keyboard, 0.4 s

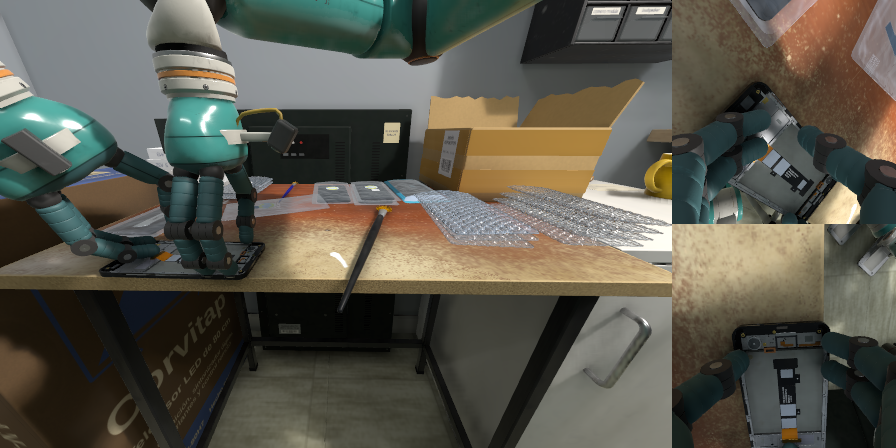R -118 121 229, 1 100 0, -4 0 -100, 53, tips 0 -34 146, 12 35 147, -12 35 147. L -216 113 249, 28 86 42, 61 -50 61, 20, tips 0 19 145, 12 -18 146, -12 -19 146. Camera 143, 0 38 92, 100 0 0

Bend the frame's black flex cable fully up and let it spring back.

R> x15 L> a2 x1 middle 0 1 1
